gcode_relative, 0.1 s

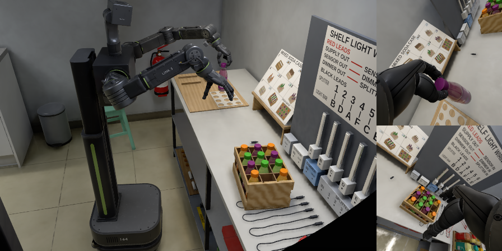R 501 -442 1251, 0 0 -100, 100 -1 0, 81, tips 13 -10 103, 18 89 104, 3 90 105, -11 90 102, -24 88 86. L 626 177 1140, 0 0 -100, -91 42 0, 24, tips 12 -21 104, 20 -57 105, 5 -57 105, -9 -35 47, -18 -35 43. Base. Camera 331 -1546 1806, 4 85 -52, 100 -6 -1

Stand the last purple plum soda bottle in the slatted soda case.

T1 G91 G1 X-0.5 Y0.5 Z0.5
T2 G91 G1 X-0.5 Y0.5 Z0.2 A0.0 B0.0 C0.0 S8.8
M100 (base) 15.9 -23.4 -3.0
